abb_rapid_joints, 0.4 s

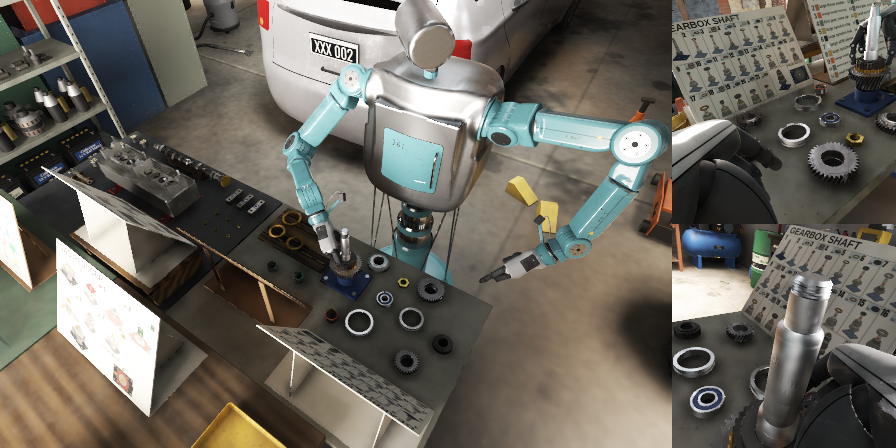R joints 39 32 -49 102 57 -55 27, 454 -39 121, -24 44 -87, 88 48 0, 45, tips 14 6 124, 15 86 125, 6 45 63. L joints -17 113 -46 117 45 30 60, 264 362 130, -15 -52 -84, -96 28 0, 68, tips 15 10 124, 16 -102 125, 7 -44 74. Torso joints 348. Base. Camera 1075 396 1105, -54 -40 -74, -56 83 -4
T_ROB_R: MoveAbsJ [38.6,31.7,-49.0,102.2,57.5,-55.2,27.1], vmax, fine, tool0;
T_ROB_R: g_MoveTo 44.8;
T_ROB_R: Set_thumb [14.1,5.6,124.3];
T_ROB_R: Set_index [15.0,85.8,125.4];
T_ROB_R: Set_middle [6.3,44.9,62.8];
T_ROB_L: MoveAbsJ [-16.8,113.0,-46.1,117.4,45.3,30.4,59.8], vmax, fine, tool0;
T_ROB_L: g_MoveTo 67.6;
T_ROB_L: Set_thumb [15.2,9.6,123.7];
T_ROB_L: Set_index [15.7,-102.4,124.5];
T_ROB_L: Set_middle [6.6,-43.5,74.2];
Set_torso [348.0];
Set_base [0.0,0.0,0.0];

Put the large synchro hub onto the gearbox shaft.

T_ROB_R: MoveAbsJ [38.4,31.8,-49.0,102.3,57.4,-55.1,27.1], vmax, fine, tool0;
T_ROB_R: g_MoveTo 56.3;
T_ROB_R: Set_thumb [15.3,-1.2,124.3];
T_ROB_R: Set_index [15.0,95.0,125.4];
T_ROB_R: Set_middle [6.3,44.9,68.8];
T_ROB_L: g_MoveTo 67.4;
T_ROB_L: Set_thumb [15.3,9.5,123.8];
T_ROB_L: Set_index [15.7,-102.1,124.6];
T_ROB_L: Set_middle [6.5,-43.5,74.7];
Set_base [0.0,-0.1,0.0];
